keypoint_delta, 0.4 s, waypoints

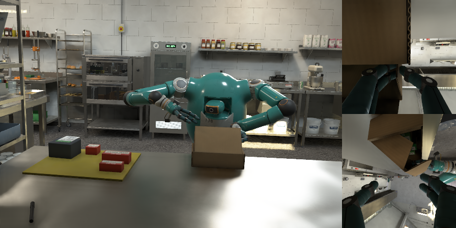R 115 326 1623, 82 41 -41, 40 10 91, 89, tips 0 -54 145, 12 53 147, -12 52 147. L 353 423 1608, -13 6 -99, 99 -9 -13, 0, tips 0 7 145, 12 -9 147, -12 -6 145. Base. Camera 530, 1 18 98, 100 -3 0

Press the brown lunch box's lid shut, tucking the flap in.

R585445452484598575427572583t500500500i500500500m500500500 L497499498497504501498504501t500485493i500518490m500505499 B500500500
